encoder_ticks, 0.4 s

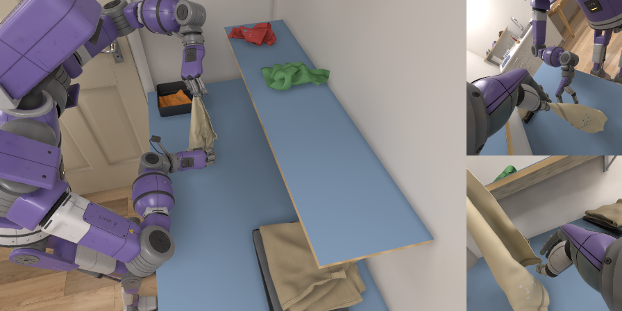R joints 69 23 -93 113 -24 -74 149, 456 100 891, 43 71 -55, 89 -45 11, 23, tips 15 28 125, 21 66 126, 4 66 126, -13 66 122. L joints 119 54 -83 98 126 -78 -70, 464 147 1111, 16 -7 -98, 36 93 0, 0, tips 14 -42 126, 23 -50 126, 4 -51 127, -13 -47 122. Torso joints 453. Base. Camera 416 -625 1700, 13 64 -76, 97 -23 -3
2828,2310,987,3334,1777,1208,3741,23,15,28,125,21,66,126,4,66,126,-13,66,122,3407,2666,1108,3164,3479,1160,1254,0,14,-42,126,23,-50,126,4,-51,127,-13,-47,122,453,0,0,2048

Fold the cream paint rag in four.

2827,2278,996,3279,1781,1233,3743,23,15,28,125,21,66,126,4,65,125,-13,67,122,3407,2666,1108,3164,3480,1160,1253,0,16,-62,118,20,-40,121,4,-43,123,-13,-47,122,453,0,0,2048
